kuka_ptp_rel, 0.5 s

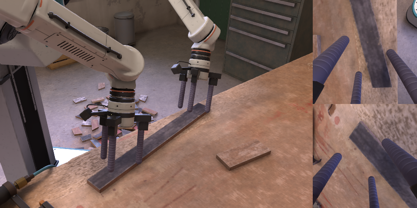R joints 148 53 8 126 61 83 154, 453 -446 49, -3 -42 -91, -84 51 -21, 96. L joints 100 6 63 71 -32 -58 113, 636 -168 50, -8 -46 -88, -78 58 -23, 90. Torso joints 684. Camera 631 -1023 592, -11 84 -53, 99 13 0

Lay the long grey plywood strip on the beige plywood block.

R: PTP_REL {A1 -4.70, A2 0.43, A3 0.86, A4 -0.73, A5 -2.33, A6 -1.85, A7 2.92}
R: GRIP(84.0)
L: PTP_REL {A1 -1.69, A2 -0.84, A3 -1.62, A4 -0.47, A5 -1.12, A6 2.69, A7 -1.48}
L: GRIP(79.0)
